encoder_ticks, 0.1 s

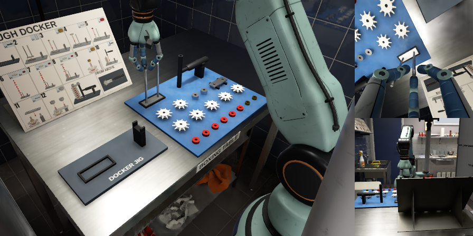R joints 12 28 77 1 68 -37, 548 -111 166, 0 0 -100, 90 43 0, 17, tips 0 -17 147, 14 8 147, -14 8 147. Torso joints 283. Base. Camera -13 423 598, 47 -60 -65, -76 -64 4
2179,2367,2922,2064,2820,1624,17,0,-17,147,14,8,147,-14,8,147,283,0,0,2048

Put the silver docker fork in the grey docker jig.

2178,2378,2946,2065,2784,1624,18,0,-17,147,15,9,147,-14,9,147,283,0,0,2048
